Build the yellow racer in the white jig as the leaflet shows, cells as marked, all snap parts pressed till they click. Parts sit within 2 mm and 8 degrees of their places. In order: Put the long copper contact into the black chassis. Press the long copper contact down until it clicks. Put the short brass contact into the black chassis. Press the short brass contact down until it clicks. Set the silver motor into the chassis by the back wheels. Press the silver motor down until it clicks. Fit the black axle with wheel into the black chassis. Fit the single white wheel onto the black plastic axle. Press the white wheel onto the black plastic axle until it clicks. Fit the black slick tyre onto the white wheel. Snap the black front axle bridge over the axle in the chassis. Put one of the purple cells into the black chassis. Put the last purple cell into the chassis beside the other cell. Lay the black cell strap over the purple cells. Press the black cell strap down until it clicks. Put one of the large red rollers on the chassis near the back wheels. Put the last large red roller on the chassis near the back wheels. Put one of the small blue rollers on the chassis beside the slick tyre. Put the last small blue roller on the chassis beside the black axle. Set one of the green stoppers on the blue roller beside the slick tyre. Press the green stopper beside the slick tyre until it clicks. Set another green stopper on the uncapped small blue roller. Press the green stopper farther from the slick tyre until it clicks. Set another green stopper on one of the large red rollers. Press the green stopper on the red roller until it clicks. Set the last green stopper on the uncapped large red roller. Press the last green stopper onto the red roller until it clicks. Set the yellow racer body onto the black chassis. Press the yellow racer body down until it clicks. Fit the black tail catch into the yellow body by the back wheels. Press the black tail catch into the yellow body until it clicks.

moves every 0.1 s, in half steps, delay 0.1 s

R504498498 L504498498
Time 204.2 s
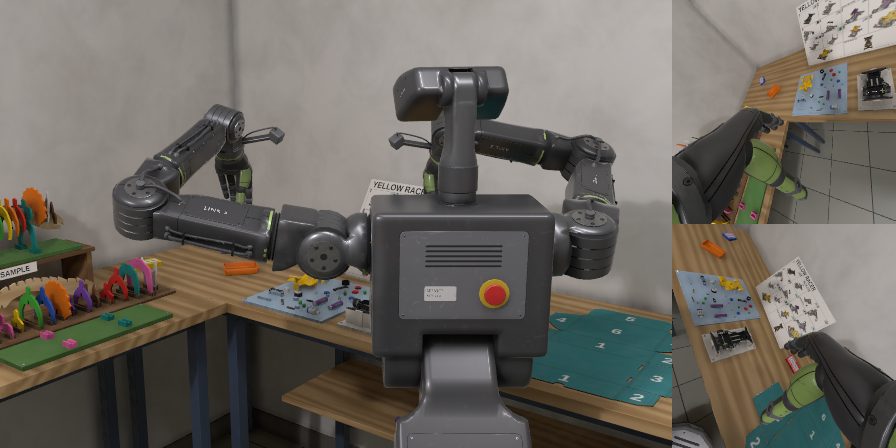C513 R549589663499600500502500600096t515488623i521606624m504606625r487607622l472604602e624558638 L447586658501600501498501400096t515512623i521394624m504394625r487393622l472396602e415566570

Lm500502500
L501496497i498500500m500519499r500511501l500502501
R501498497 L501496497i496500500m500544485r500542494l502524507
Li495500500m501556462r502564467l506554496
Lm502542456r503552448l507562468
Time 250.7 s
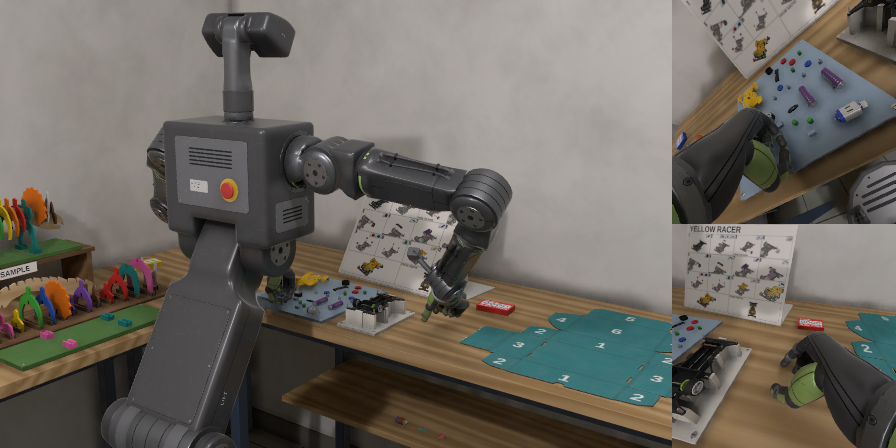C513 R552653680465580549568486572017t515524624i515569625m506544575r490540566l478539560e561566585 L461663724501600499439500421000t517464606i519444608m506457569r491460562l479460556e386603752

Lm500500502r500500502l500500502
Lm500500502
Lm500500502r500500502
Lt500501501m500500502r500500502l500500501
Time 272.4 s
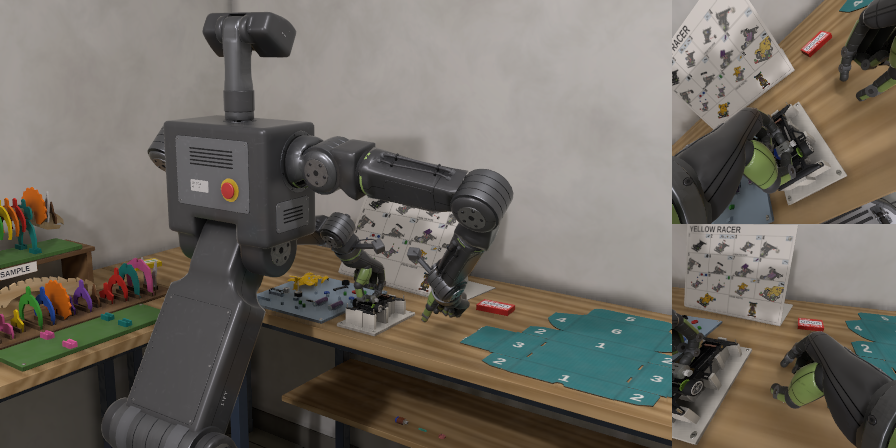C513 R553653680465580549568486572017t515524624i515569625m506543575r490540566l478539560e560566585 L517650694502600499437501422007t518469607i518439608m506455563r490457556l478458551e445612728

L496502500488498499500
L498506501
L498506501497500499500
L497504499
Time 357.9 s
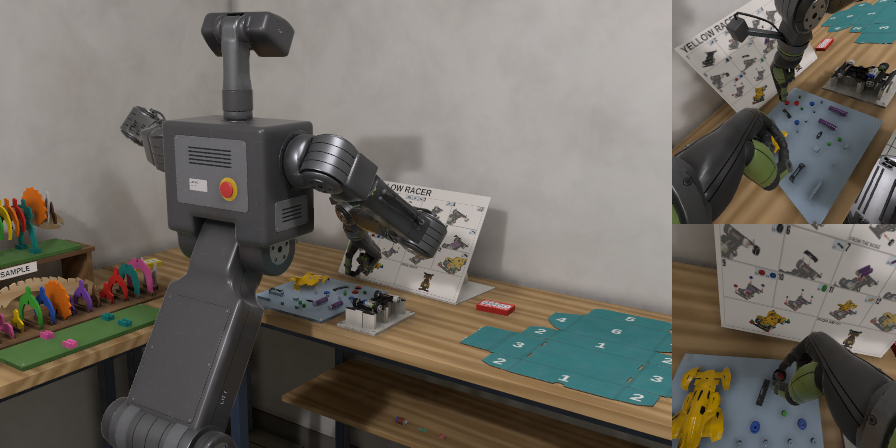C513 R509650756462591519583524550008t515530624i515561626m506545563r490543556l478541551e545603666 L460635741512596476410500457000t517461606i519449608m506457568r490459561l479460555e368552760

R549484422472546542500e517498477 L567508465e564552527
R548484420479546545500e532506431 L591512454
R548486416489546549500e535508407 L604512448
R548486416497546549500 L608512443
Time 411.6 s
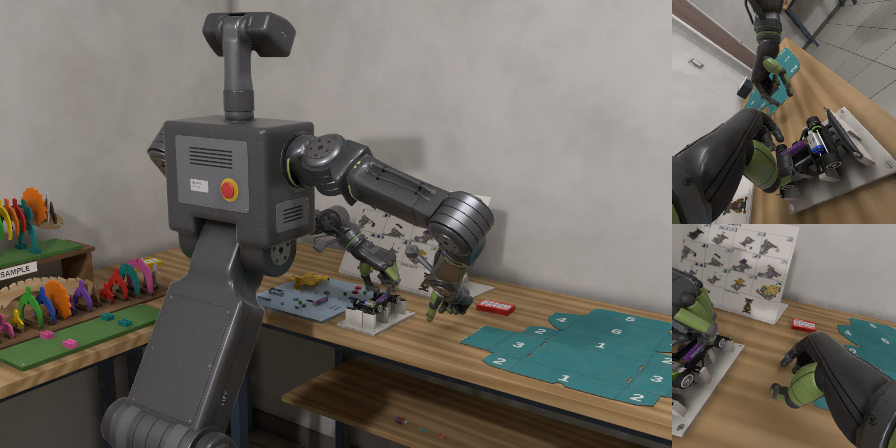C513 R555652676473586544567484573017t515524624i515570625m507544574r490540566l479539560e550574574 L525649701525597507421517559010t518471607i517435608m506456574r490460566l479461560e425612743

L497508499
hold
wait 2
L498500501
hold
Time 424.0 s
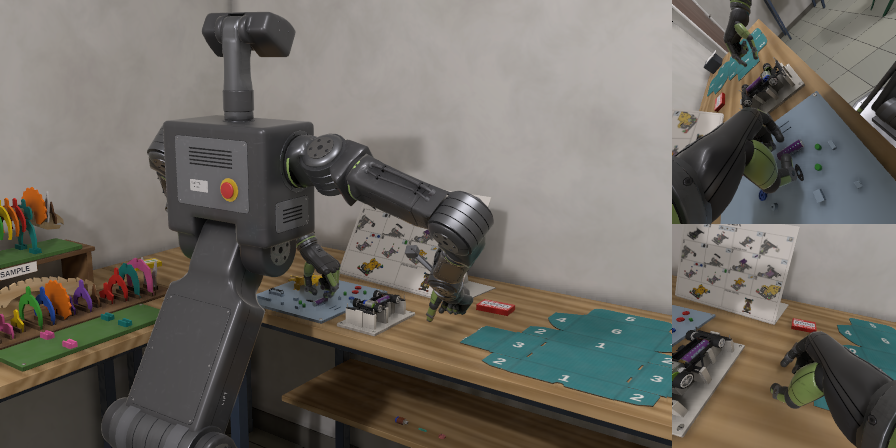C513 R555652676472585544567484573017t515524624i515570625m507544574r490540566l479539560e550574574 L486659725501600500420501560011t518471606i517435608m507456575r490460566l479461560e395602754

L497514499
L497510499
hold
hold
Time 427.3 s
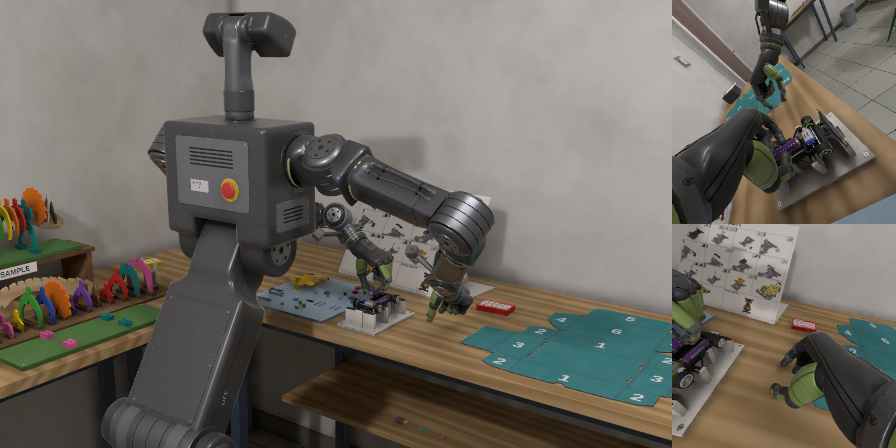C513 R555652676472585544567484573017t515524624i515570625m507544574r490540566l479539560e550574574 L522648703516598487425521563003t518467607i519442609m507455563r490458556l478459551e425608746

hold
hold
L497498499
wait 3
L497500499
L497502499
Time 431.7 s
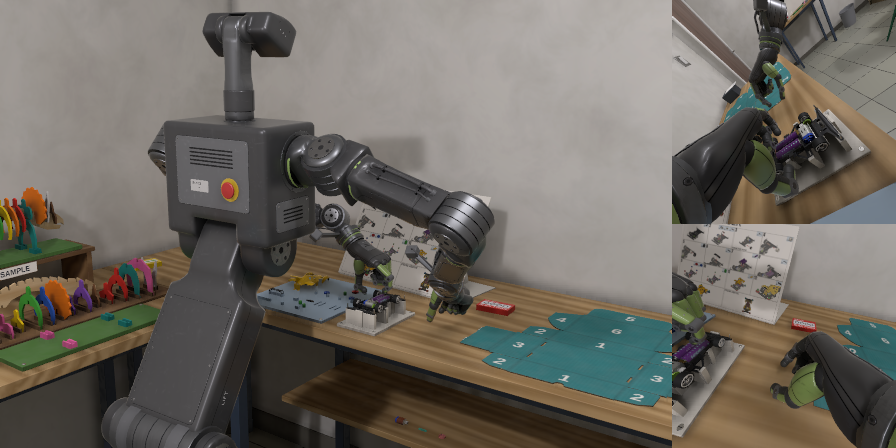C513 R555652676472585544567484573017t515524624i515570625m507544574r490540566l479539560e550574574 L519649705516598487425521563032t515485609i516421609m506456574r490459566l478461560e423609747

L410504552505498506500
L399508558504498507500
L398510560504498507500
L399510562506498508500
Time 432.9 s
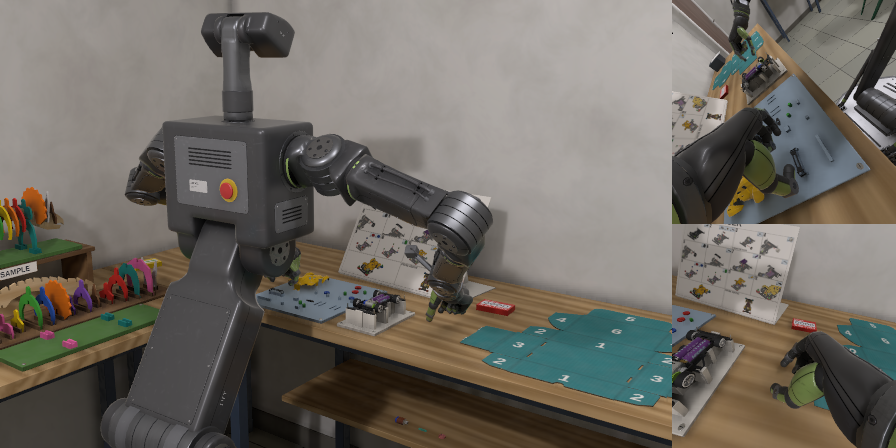C513 R555652676473586544567484573017t515524624i515570625m507544574r490540566l479539560e550574574 L459655743502600500421502561032t515485609i516421609m506456574r490459566l478461560e369591753

L489504506501500502500
hold
hold
hold
hold
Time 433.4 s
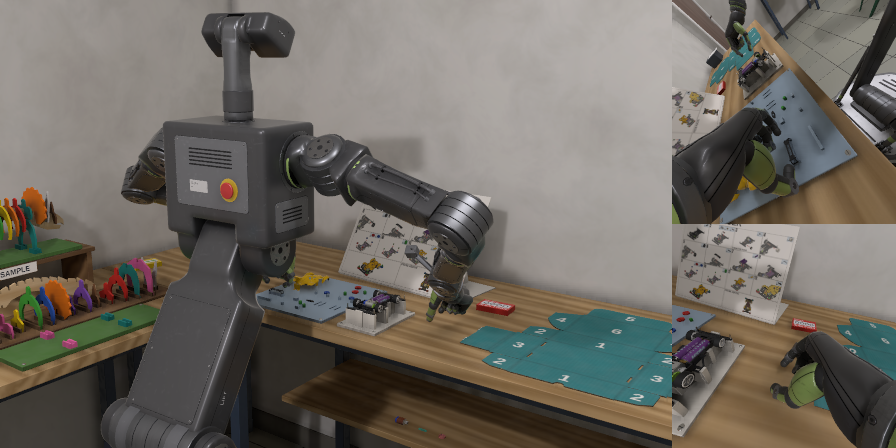C513 R555652676473586544567484573017t515524624i515570625m507544574r490540566l479539560e550574574 L456657744501600500421501561032t515485609i516421609m506456574r490459566l478461560e367590752

L500500500
L502500499
hold
hold
L497510499
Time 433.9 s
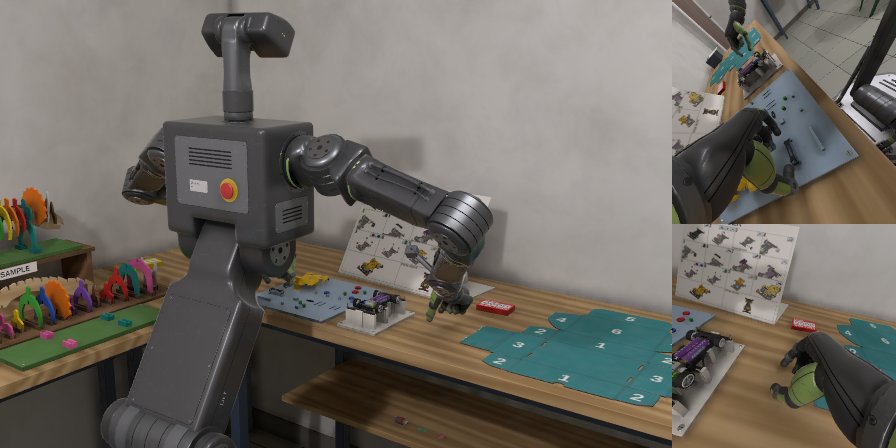C513 R555652676473586544567484573017t515524624i515570625m507544574r490540566l479539560e550574574 L457657744501600500421501561032t515485609i516421609m506456574r490459566l478461560e367590752

L495520498
L496524497
L499522498
L499514498
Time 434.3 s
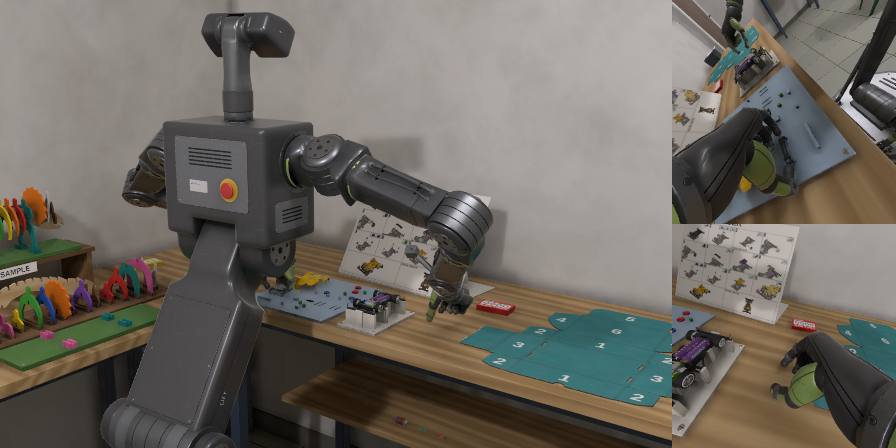C513 R555652676473586544567484573017t515524624i515570625m507544574r490540566l479539560e550574574 L456661744501600500420501561032t515485609i516421609m506456574r490459566l478461560e367592751

hold
L498498501
hold
Lt501496498i501504499
hold
Lt501496498i501504499
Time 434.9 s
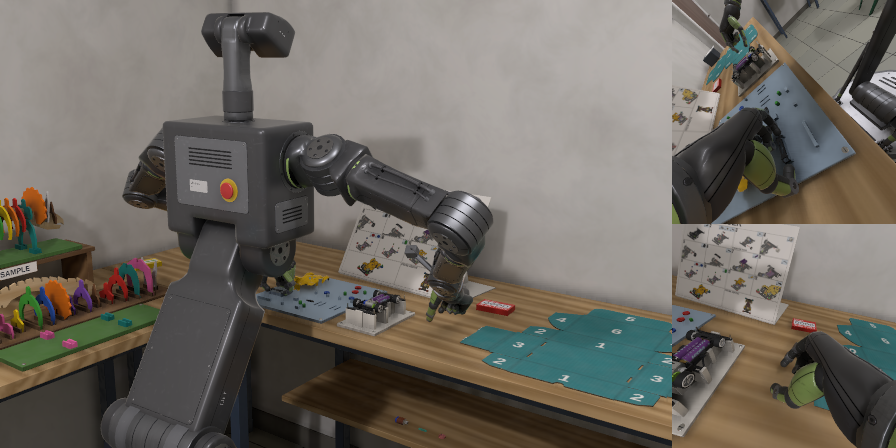C513 R555652676473586544567484573017t515524624i515570625m507544574r490540566l479539560e550574574 L456663744501600500420501561031t515485608i516422609m506456574r490459566l478461560e368592751

Lt501495499i500503499
Li500501499
Lt500500499i500502499
Lt500498499i501504499m500500498r500500499l501500499
Li501505499m500500497r500500497l501500497
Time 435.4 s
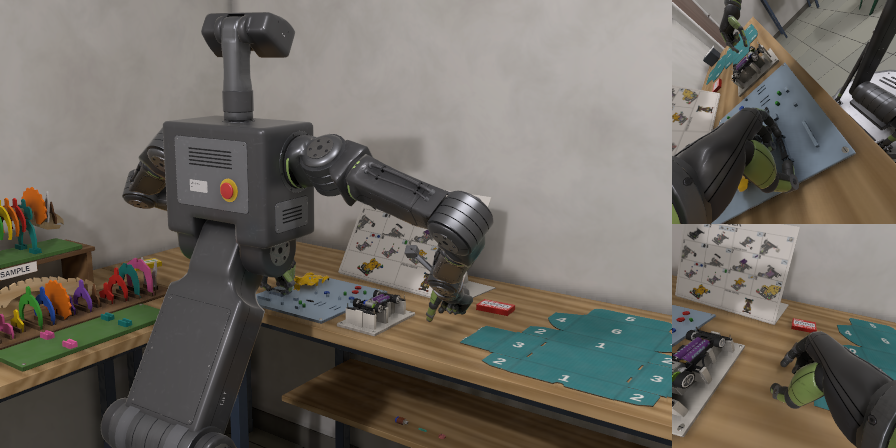C513 R555652676473586544567484573017t515524624i515570625m507544574r490540566l479539560e550574574 L456662744501600500420501561025t517480606i516424608m506456574r490459566l478461560e368592751

Lt500497500m500500497
Lt500496500i501506499m500500497r500500497
Lm500500497r500500497l501500497
Lm500500497
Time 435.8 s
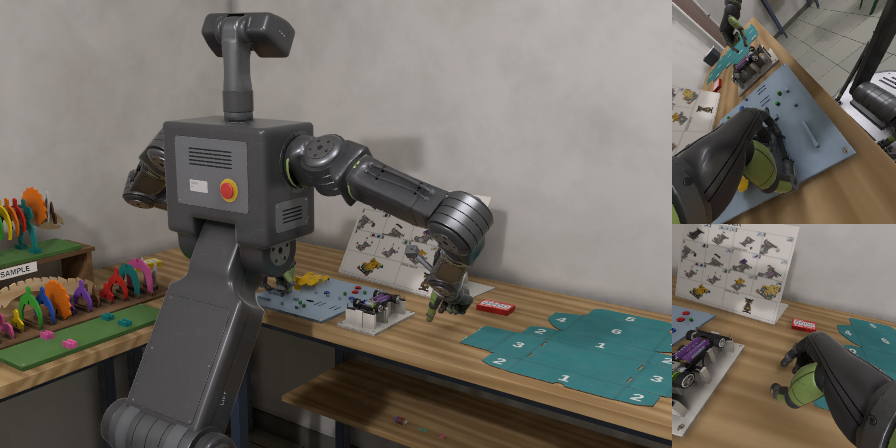C513 R555652676473586544567484573017t515524624i515570625m507544574r490540566l479539560e550574574 L457662744501600500420501561025t517481606i517425608m506456571r491460563l479461557e368592751

Lm500500497r499500497
L497498499m500500497r499500497l500500498
L499490498
L504482495m500500497r500499497l500499498
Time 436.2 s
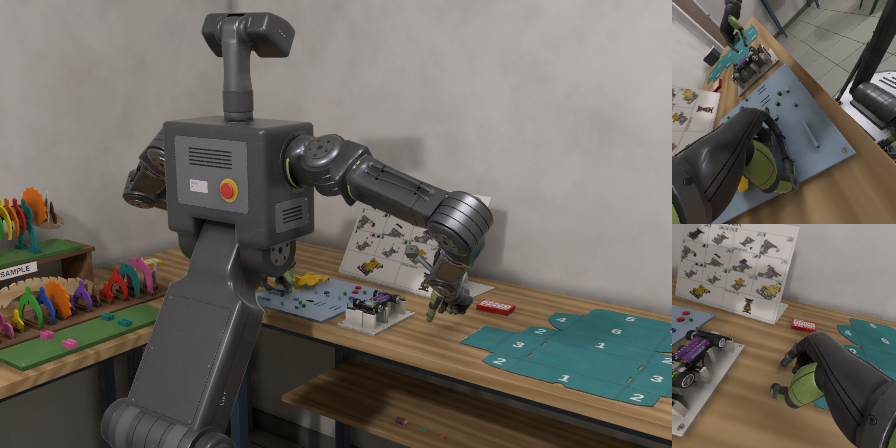C513 R555652676473586544567484573017t515524624i515570625m507544574r490540566l479539560e550574574 L457662744501600501420501561025t517481607i517425608m506456567r490460559l479461554e368592751

L524476485
L546476471t500495498m500499497l500499499
L565480457
L579482449500498500500r500499499l500499499
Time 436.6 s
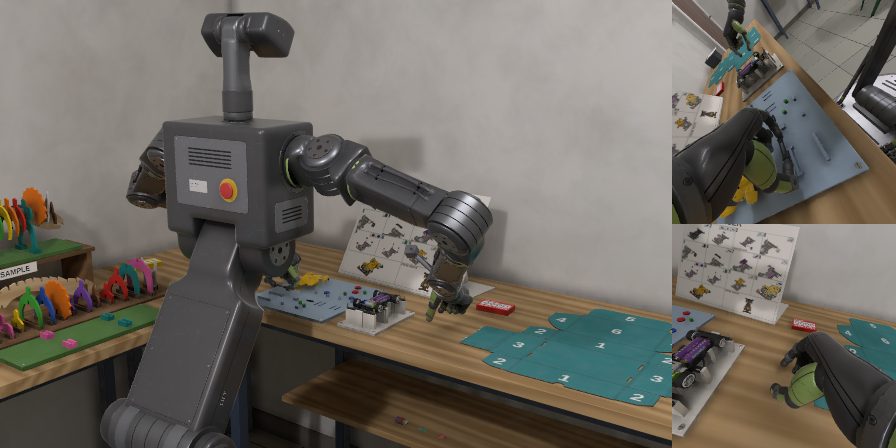C513 R555652676473586544567484573017t515524624i515570625m507544574r490540566l479539560e550574574 L462658740501600500421501561025t516481607i517426608m506456564r490459557l479460552e371593753

L588480445e582528514
L592478443e591526511
L593478440t500495499r499498499l500499500e597526503
L591480441
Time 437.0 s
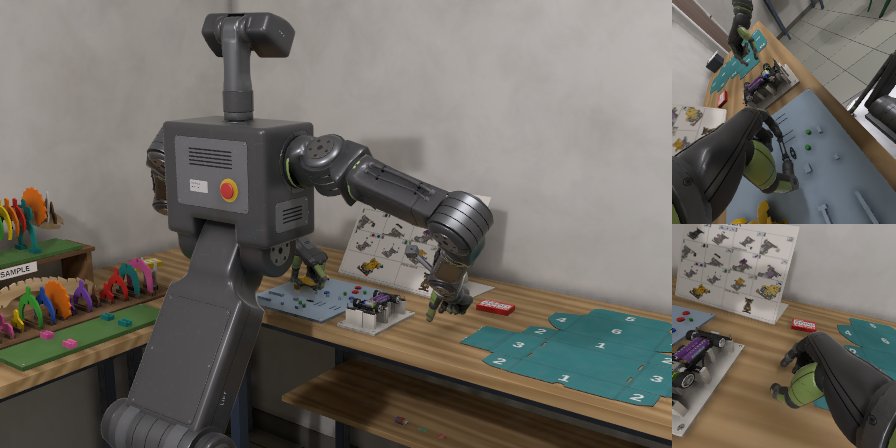C513 R555652676473586544567484573017t515524624i515570625m507544574r490540566l479539560e550574574 L481654728501600500420501560026t516481607i517426608m506455563r490458556l478459551e389600755

L592478443497498499500
L591478441
L589478442500500500500
L587482443
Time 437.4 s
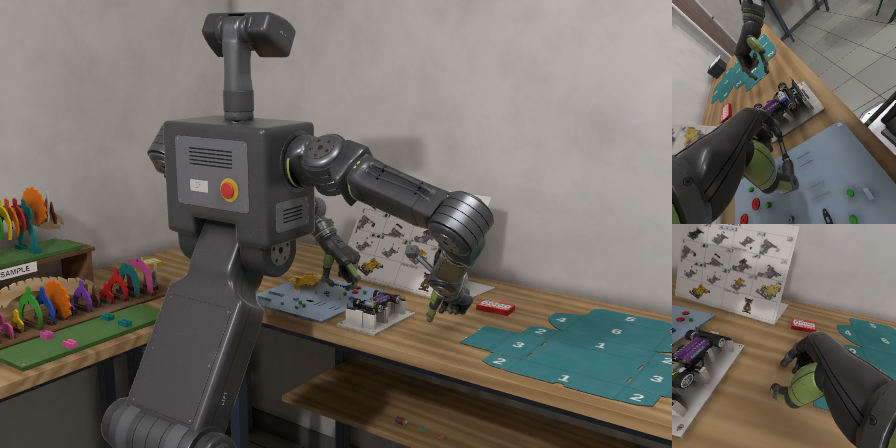C513 R555652676473586544567484573017t515524624i515570625m507544574r490540566l479539560e550574574 L501650715500600499420501560026t516481607i517426608m506455563r489457556l478458551e411604753

L579486449
L565492457
L543504470
L525512483499498498500
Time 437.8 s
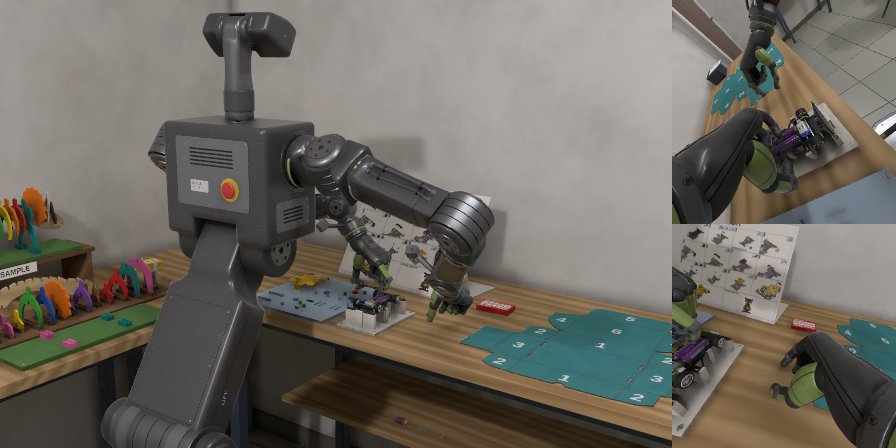C513 R556652676472585544567484573017t515524624i515570625m507544574r490540566l479539560e550574574 L519647704500600499420500560026t516481607i517426608m506455563r489457556l478458551e431605747

L510510493
hold
hold
hold
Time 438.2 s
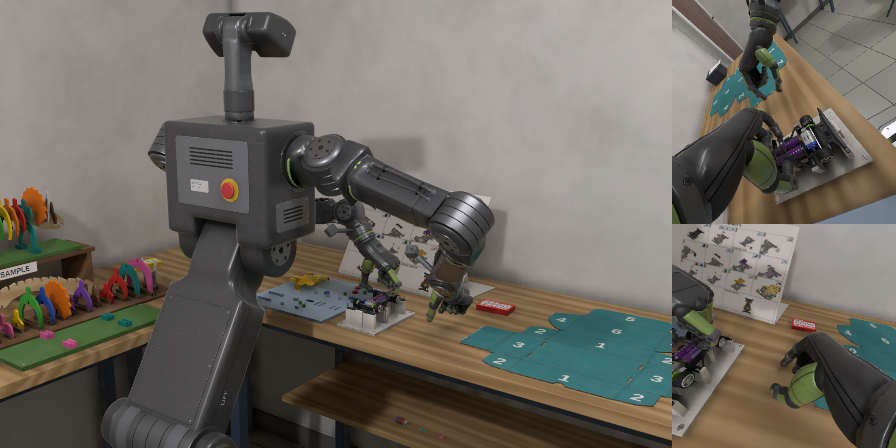C513 R555652676473586544567484573017t515524624i515570625m507544574r490540566l479539560e550574574 L523649702500600499420501559026t516481607i517426608m506455563r489457556l478458551e434606744

hold
hold
hold
L496498500
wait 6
L497498499499502498500
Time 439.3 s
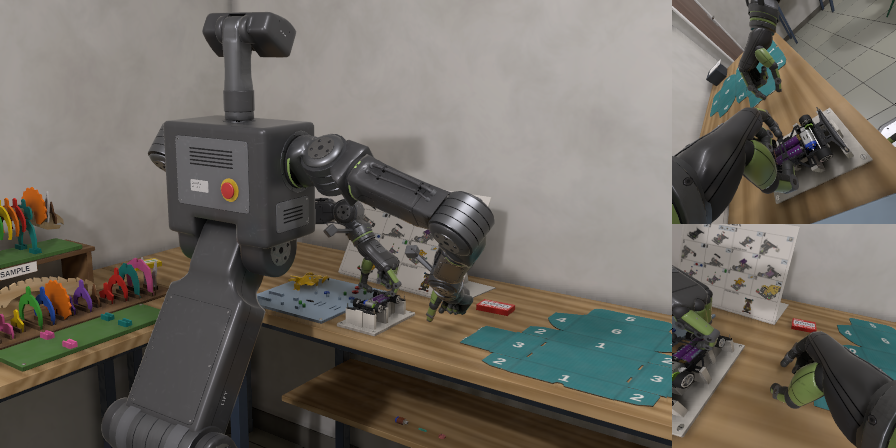C513 R555652676472585544567484573017t515524624i515570625m507544574r490540566l479539560e550574574 L523649702500600499420501559026t516481607i517426608m506455563r489457556l478458551e434606744

L498498501498504496500
L498502501498504496500
L499504498
L499506498
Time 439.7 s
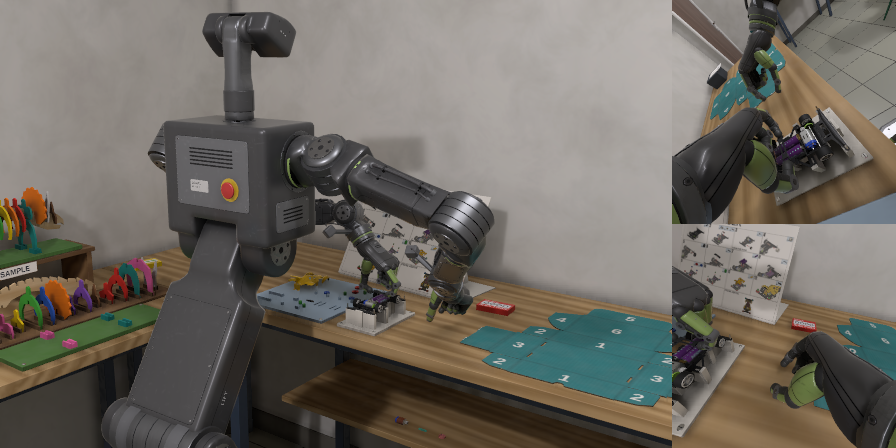C513 R555652676473586544567484573017t515524624i515570625m507544574r490540566l479539560e550574574 L523650702502600498421503561026t516481607i517426608m506455563r489457556l478458551e433606744

L497506499
L497506499
hold
L497500499
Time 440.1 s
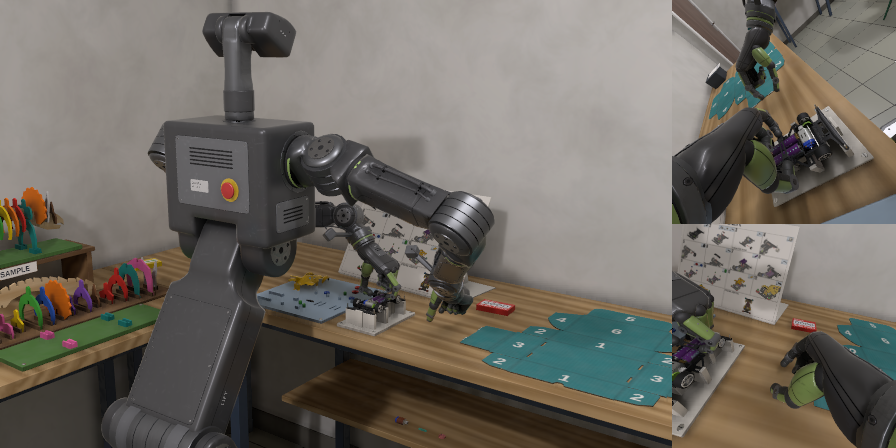C513 R555652676473585544567484573017t515524624i515570625m507544574r490540566l479539560e550574574 L523652702502600498421503561026t516481607i517426608m506455563r489457556l478458551e433607744

L497500499
L497502499
L498502501
hold
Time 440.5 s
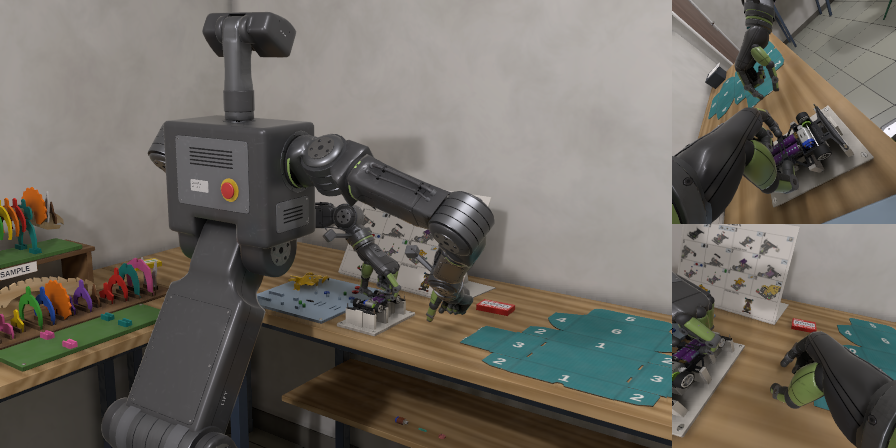C513 R555652676473586544567484573017t515524624i515570625m507544574r490540566l479539560e550574574 L523652702502600498421503561026t516481607i517426608m506455563r489457556l478458551e433607744

L497498499
hold
hold
hold
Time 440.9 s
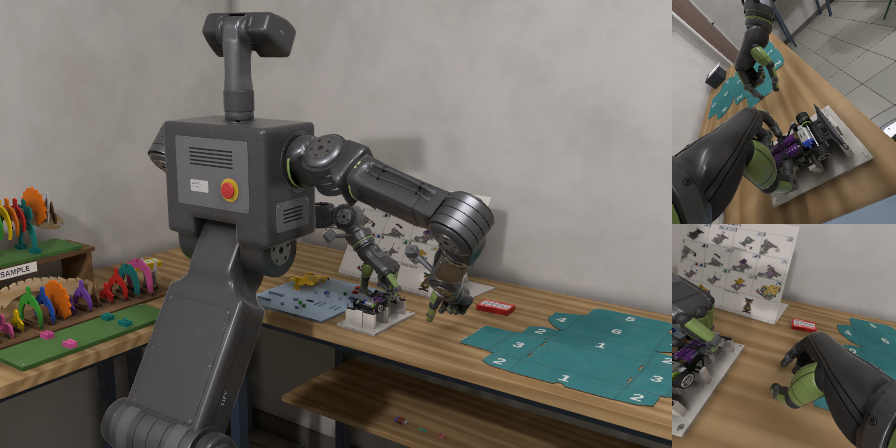C513 R555652676473585544567484573017t515524624i515570625m507544574r490540566l479539560e550574574 L523652701502600498421503561026t516481607i517426608m506455563r489457556l478458551e433607743

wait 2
Lt500496499i500504498
Lt500499500i500501500
Lt499501500i500499500
Lt499503501i500497500
Lt499504502i500496500
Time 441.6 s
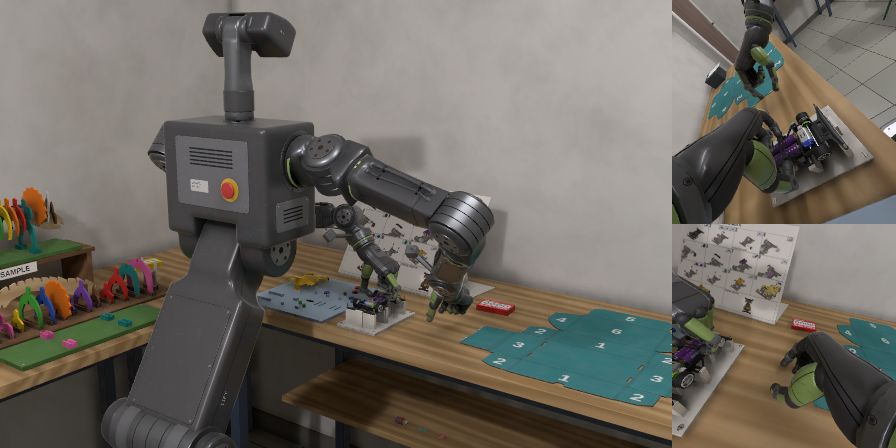C513 R555652676473586544567484573017t515524624i515570625m507544574r490540566l479539560e550574574 L523652701502600498421503561026t516481607i517425608m506455563r489457556l478458551e433607743

Lt500503501m500501503r500502502l500501502
Lt500501500m500501506r500501504
Li499499500m500500507r500502507l501502505
Lm500500506l501501503
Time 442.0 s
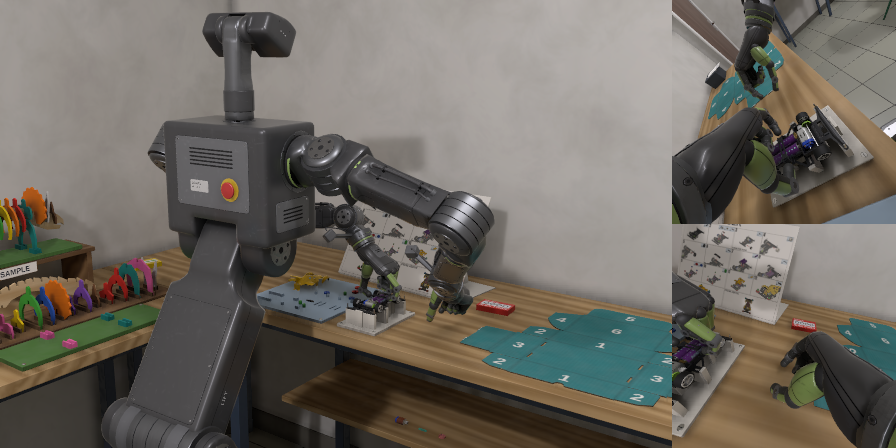C513 R555652676473586544567484573017t515524624i515570625m507544574r490540566l479539560e550574574 L523652701502600498421503561031t516484608i517421608m506456567r490458558l478459553e433607743

Li499500500m500500506r500500504
L498496501r500500502l501501503
L498492501r500500502
L497486499
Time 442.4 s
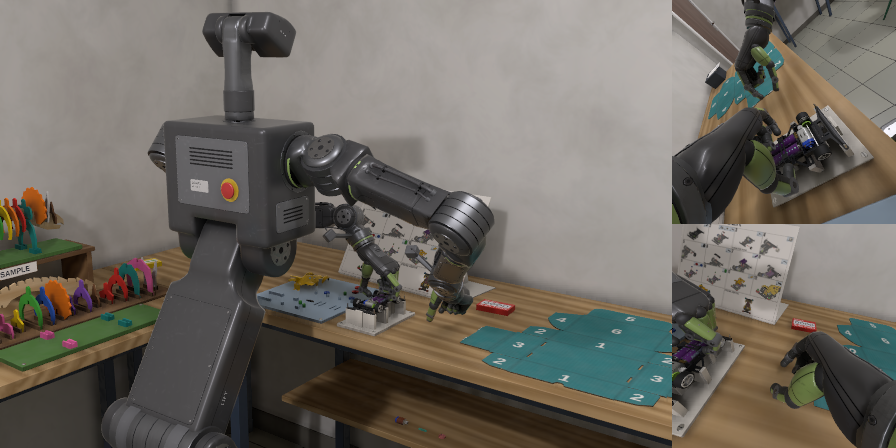C513 R555652676472585544567484573017t515524624i515570625m507544574r490540566l479539560e550574574 L523652702502600498421503561031t516484608i516421608m506456574r490459564l479461557e433607743

L497482499r500500502l500500502
L497482499r500501501
L497488499
hold
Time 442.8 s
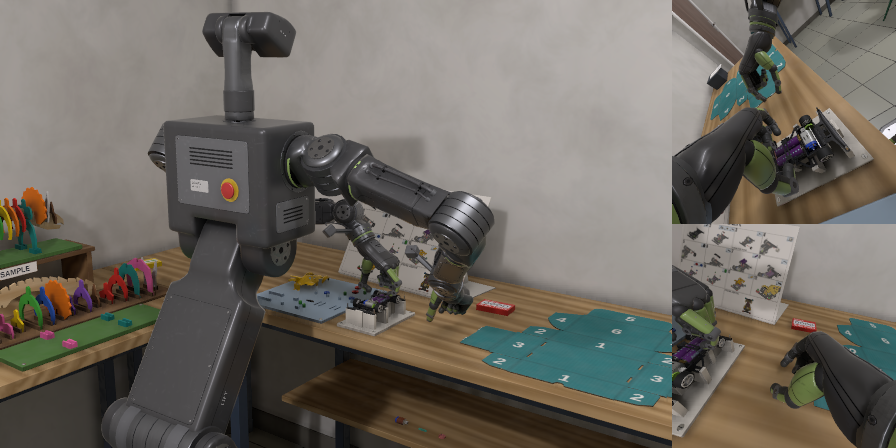C513 R555652676473585544567484573017t515524624i515570625m507544574r490540566l479539560e550574574 L523649701502600498421503561031t516484608i516421608m506456574r490459566l479461559e433606744

hold
Lt501497499i501505500
Lt501496499
hold
L498498501503500501500t501495499i501506499
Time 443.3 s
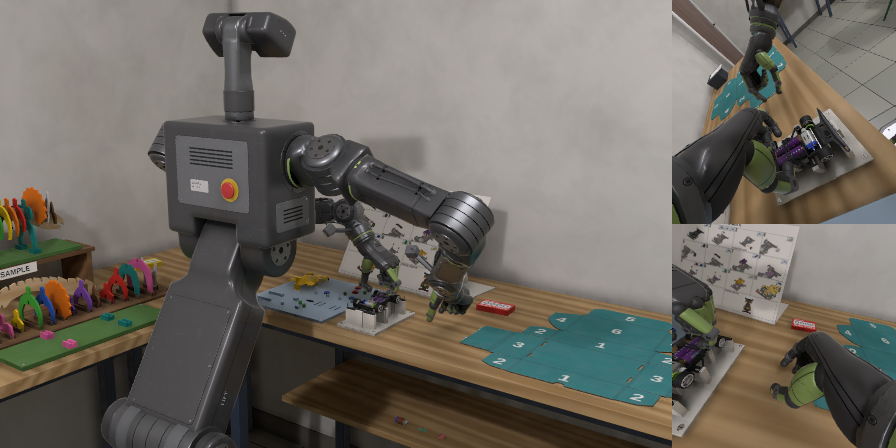C513 R555652676473585544567484573017t515524624i515570625m507544574r490540566l479539560e550574574 L523649702502600498421503561026t516481607i517425608m506456574r490460566l479461559e433606744

L500498500
Lt500497500i500505500
Li500505500
Lt500499500i500505500
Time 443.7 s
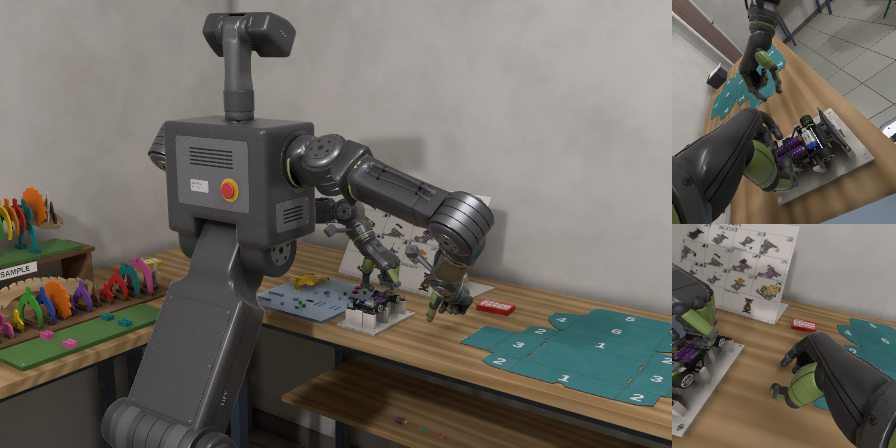C513 R555652676472585544567484573017t515524624i515570625m507544574r490540566l479539560e550574574 L523649702502600499421502561019t517477606i517431608m506456574r490460566l479461559e434606744

L497498499502500499500t501497500i501505500
Lt501496500i501505500
L499498498503500501500t500496500i500505500
Lt500496500i500505500
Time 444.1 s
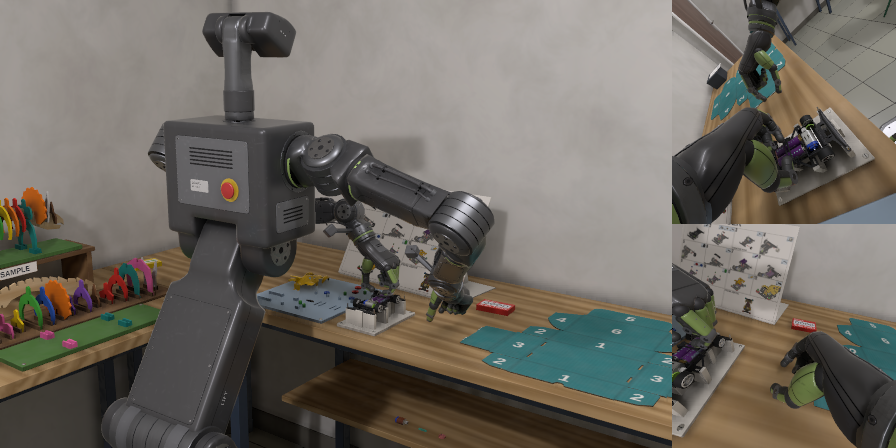C513 R555652676473586544567484573017t515524624i515570625m507544574r490540566l479539560e550574574 L523649702502600500421502561013t517474606i518437608m506456574r490460566l479461559e434606744

Lt500496500i500505500
Lt500496500i500505500
Lt500496500i501505500
L497502499t500496500i501505500
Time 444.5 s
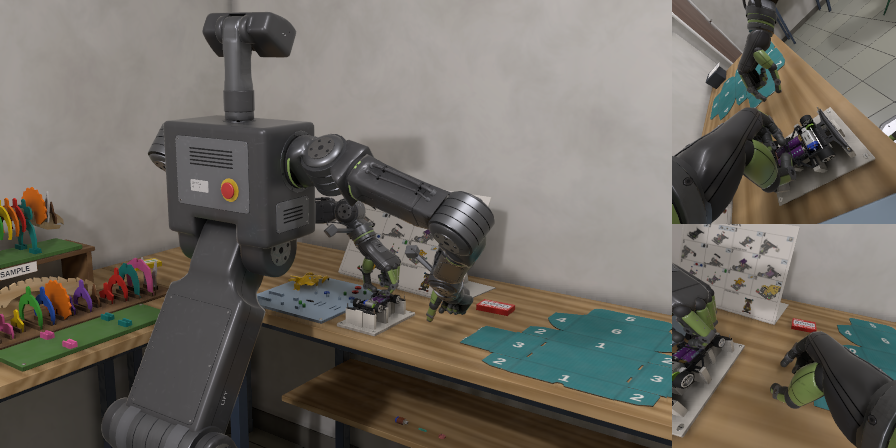C513 R555652676473586544567484573017t515524624i515570625m507544574r490540566l479539560e550574574 L523649702501600501421501561005t517469607i518443608m506456574r490460566l479461559e434606744

L497508499t500496500i501505500
L497510499t500496500i500504500
L497508499t500496500
L496512500t500496500
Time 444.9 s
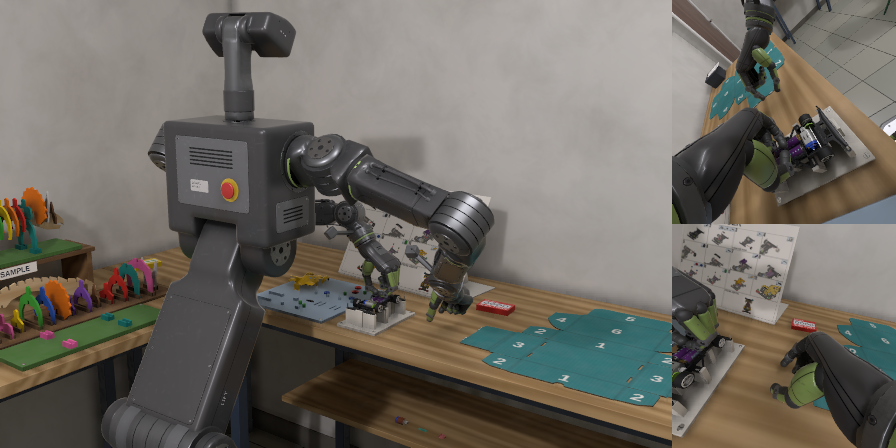C513 R555652676473585544567484573017t515524624i515570625m507544574r490540566l479539560e550574574 L524650701502600500421501561000t517464607i519448608m506456574r490460566l479461559e434606744

L496514502t500497500
L495518503t500496500
L495522503i500500501
L493526504
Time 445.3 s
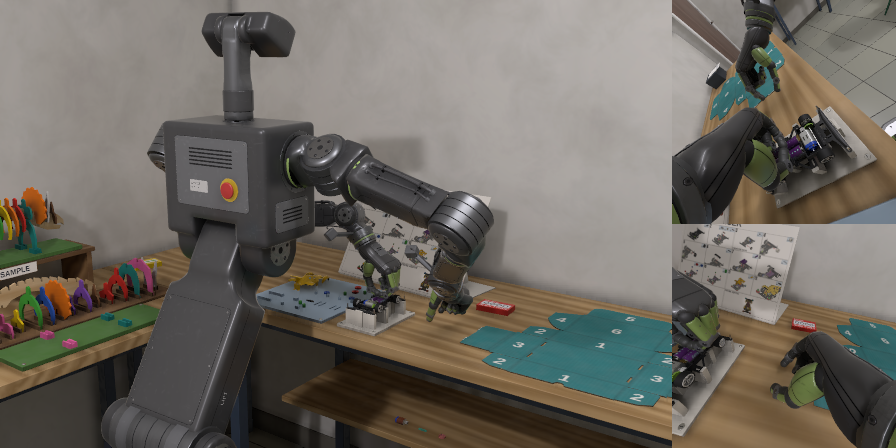C513 R555652676473585544567484573017t515524624i515570625m507544574r490540566l479539560e550574574 L524651701503600500421502561000t517461606i519449606m506456574r490460566l479461559e434607743

L493528504t501497501
L493530504t500497501
hold
hold
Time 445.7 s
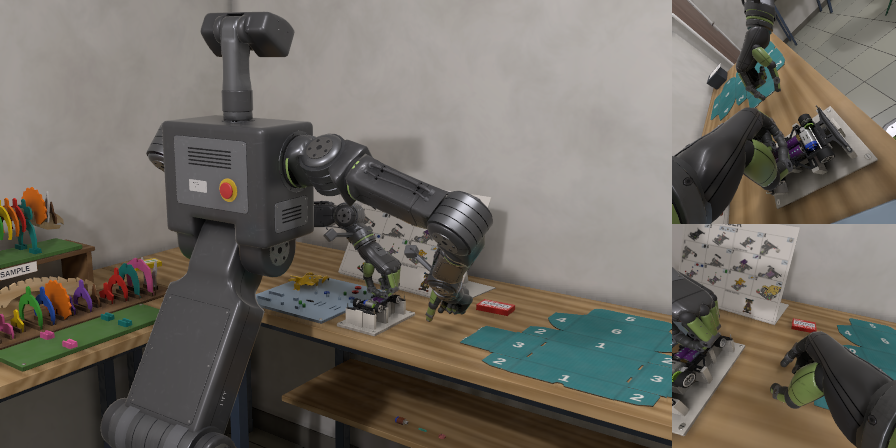C513 R555652676473585544567484573017t515524624i515570625m507544574r490540566l479539560e550574574 L524651701503600500421503561000t517460605i520449606m506456574r490460566l479461559e434607743

L493510504t500514501i497482502
L490494507502498504500t500518502i497478502
L485484528501488502500i496477501
L482478552500474500500t500511501i497483501
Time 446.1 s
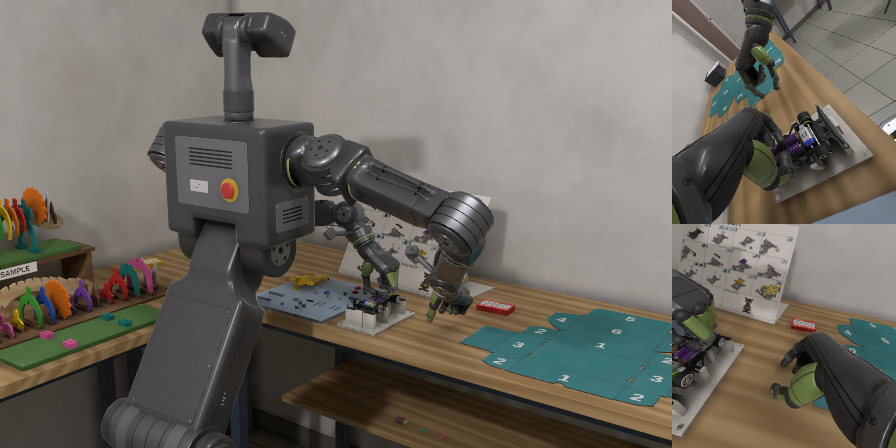C513 R555652676472585544567484573017t515524624i515570625m507544574r490540566l479539560e550574574 L523650703502600500420501560012t517472606i518434607m506456574r490460566l479461559e434607744

L470490581500460500500t500501500i500500501
L463506601500452500500t500497500i501506501
L460522609502448499500t500496500
L462532608503448501500i500504500
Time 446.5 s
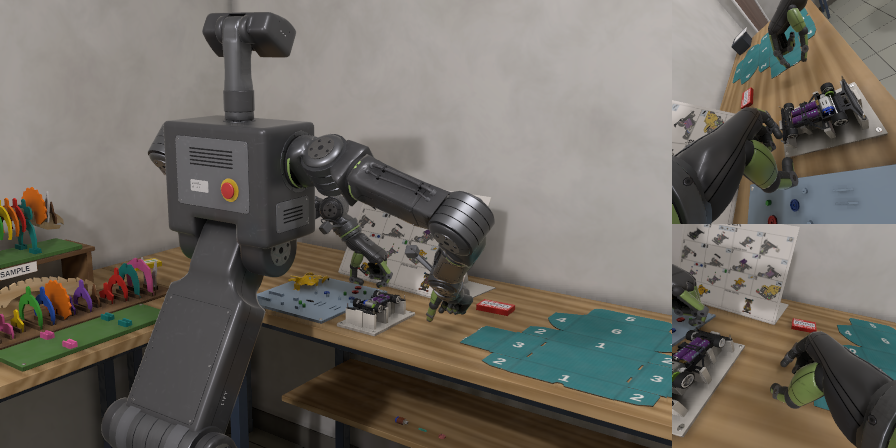C513 R555652676473586544567484573017t515524624i515570625m507544574r490540566l479539560e550574574 L517650722501600501405501532018t517476607i517430608m506456574r490460566l479461559e423607749

L465536604501448502500
L466536599501452502500
L474534575502464499500
L481530550502476499500
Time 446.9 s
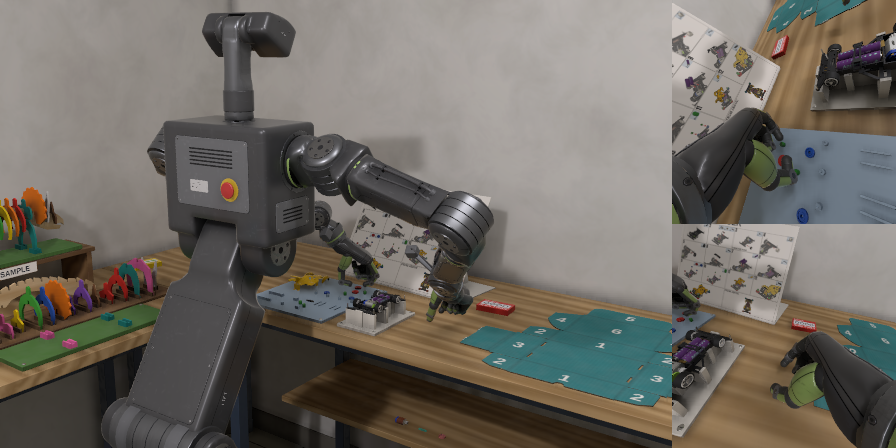C513 R555652676473585544567484573017t515524624i515570625m507544574r490540566l479539560e550574574 L510658744500600501400500495015t517474607i517432608m506456574r490460566l479461559e411609749

L490516523500488500500
L495504507
hold
hold
hold
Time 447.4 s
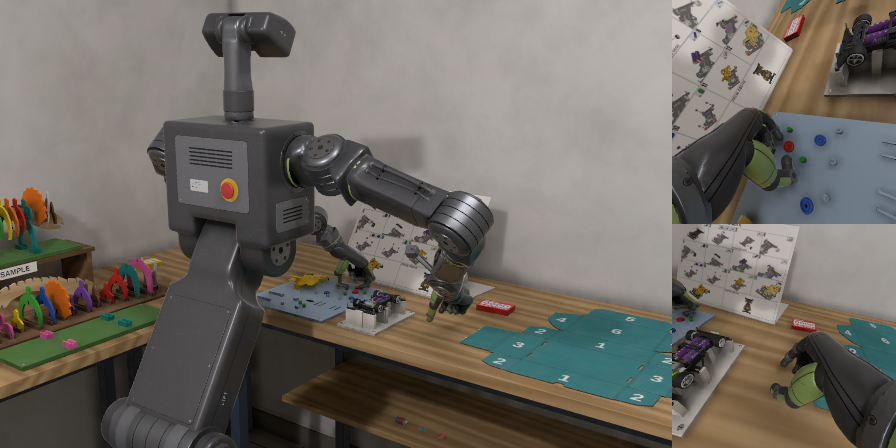C513 R555652676472585544567484573017t515524624i515570625m507544574r490540566l479539560e550574574 L509661749500600501401500487015t517474606i517432608m506456574r490460566l479461559e408610748

L502504495502500499500
L505510493503500496500
L503508494
hold
hold
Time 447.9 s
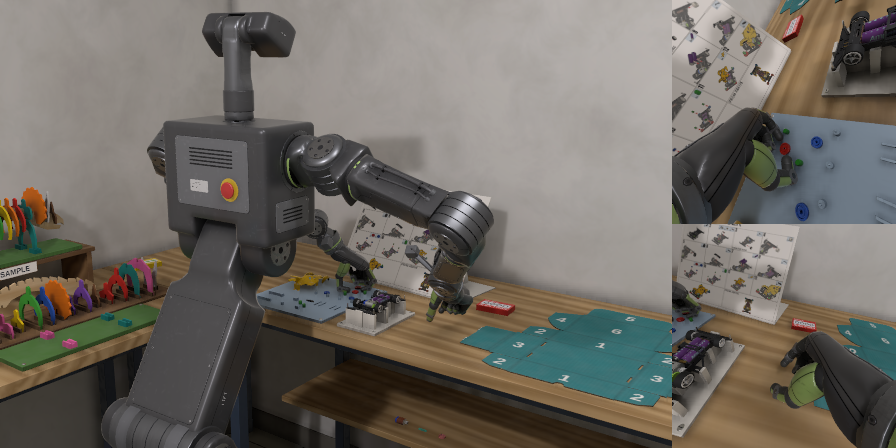C513 R555652676472585544567484573017t515524624i515570625m507544574r490540566l479539560e550574574 L510663748502600502401502487015t517474606i517432608m506456574r490460566l479461559e409612747

hold
Lt500498500i501506500
hold
Lt500498500i501506500
Lt500497500i500506500
Li500506500
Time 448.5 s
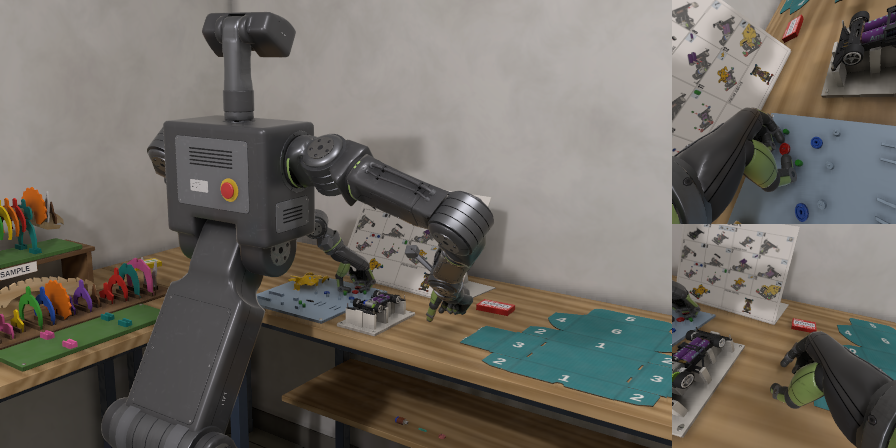C513 R555652676473585544567484573017t515524624i515570625m507544574r490540566l479539560e550574574 L510663748502600502401502487010t517472607i518437608m506456574r490460566l479461559e409612747

Lt500497500i500506500
Lt500500499i500502498
Lt501497498i501503497m500500498r500500498l500500498
Li501503497m500500497r500500497l501500497
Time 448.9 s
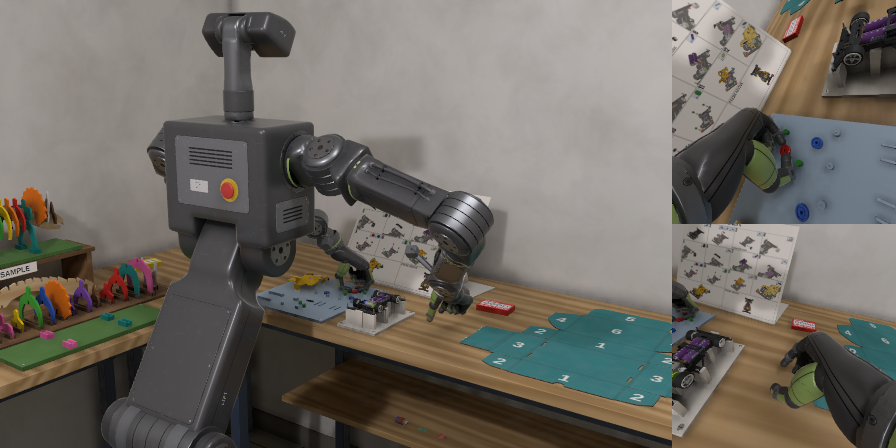C513 R555652676473586544567484573017t515524624i515570625m507544574r490540566l479539560e550574574 L510663748502600502401502487007t517470607i518441609m506456574r490460566l479461559e409612747

Lt501496498i501505498m500500497
Lt500498499i501505498m500500497r500500497l501499497
Lt499499499m500500497
Lm500500497r500499498
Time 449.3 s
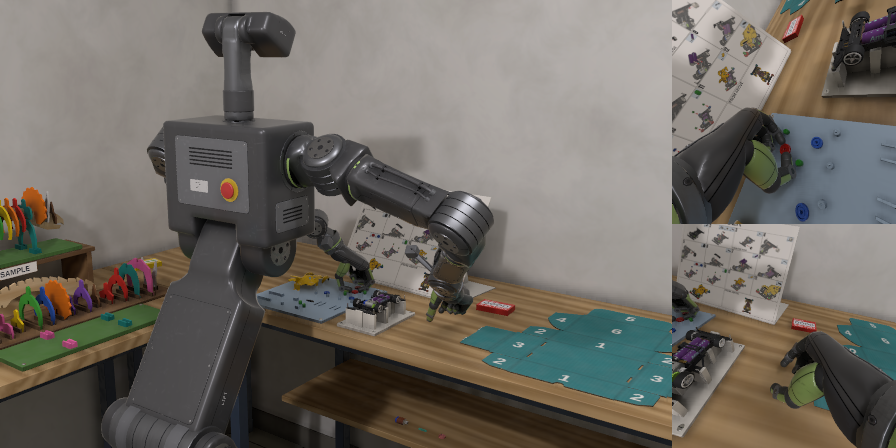C513 R555652676473586544567484573017t515524624i515570625m507544574r490540566l479539560e550574574 L510663748502600502401502487006t518469607i518440609m506456570r490460563l479461556e409612747

L499492498
L499482498
L501472486
L505466461
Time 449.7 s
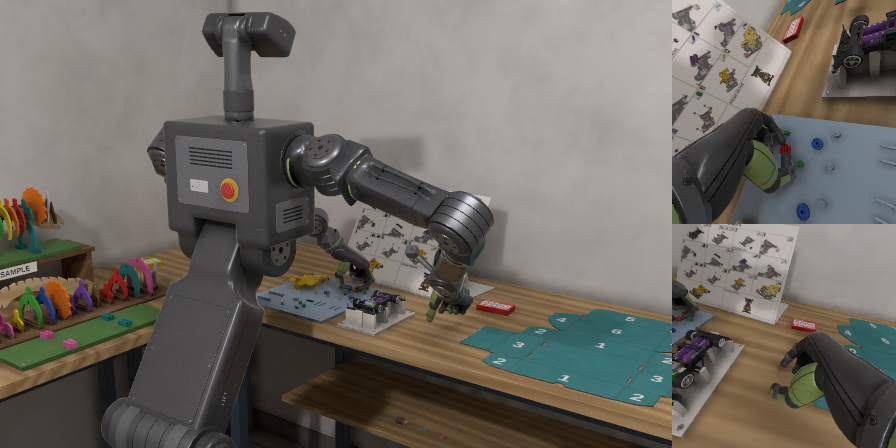C513 R555652676473585544567484573017t515524624i515570625m507544574r490540566l479539560e550574574 L510661748502600502401502487006t518469607i518440609m506456568r490459561l479460555e409611747

L508462433
L512462410
L516464397
L516466392498500501500e543516475
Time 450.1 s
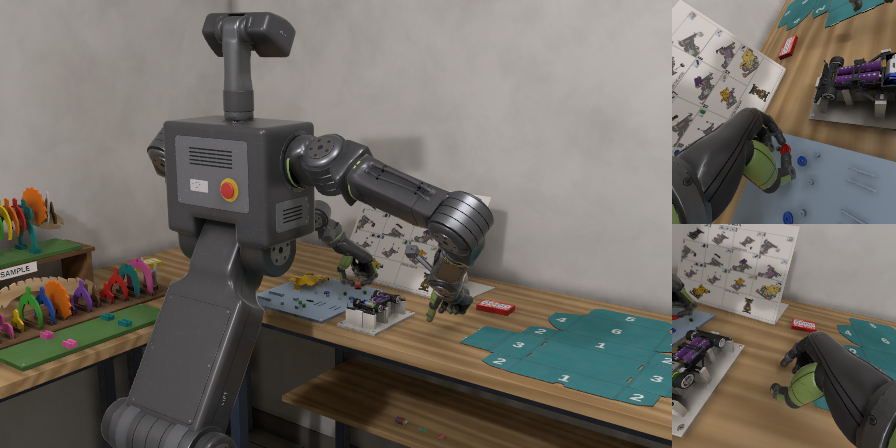C513 R555652676473586544567484573017t515524624i515570625m507544574r490540566l479539560e550574574 L512654734502600502401502487006t518469607i519440609m506456568r490459561l479460555e412613745

L514470389
L515474386t500498499r500499499
L516482385l500500499
L516488388
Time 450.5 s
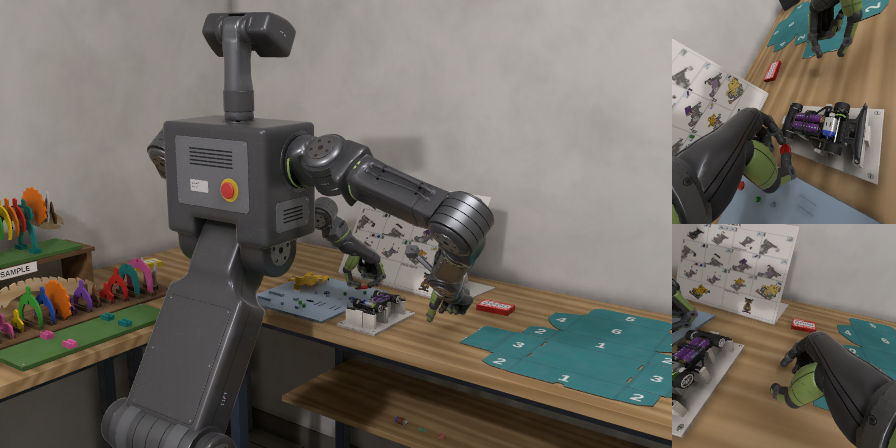C513 R555652676472585544567484573017t515524624i515570625m507544574r490540566l479539560e550574574 L515648710502600501401502487006t518469607i519440609m506456568r490459561l479460555e422618738

L514494393
L512498403i500504498
L508506430
L504516455l500500501e519502481
